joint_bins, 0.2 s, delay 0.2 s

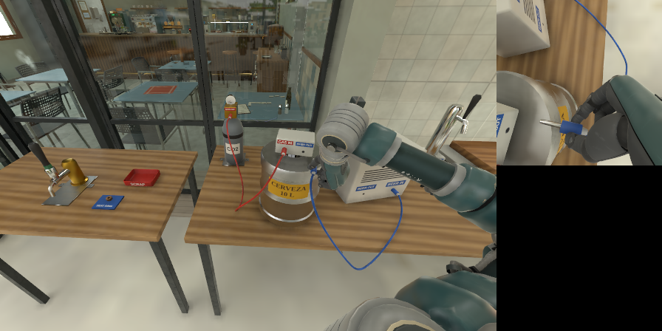R joints 98 114 -81 129 -110 99 -2, 320 -525 315, 73 -20 -65, -66 -43 -61, 3, tips 16 34 125, 17 59 125, 7 45 63, -10 43 55, -22 42 51. Torso joints 730. Base. Head -44 36. Camera 113 -67 668, 58 -56 -59, -70 -72 0

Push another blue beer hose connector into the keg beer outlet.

130 126 125 127 127 128 129 0 128 126 129 128 129 129 128 128 128 128 128 128 128 128 128 129 128 128 128 128 128
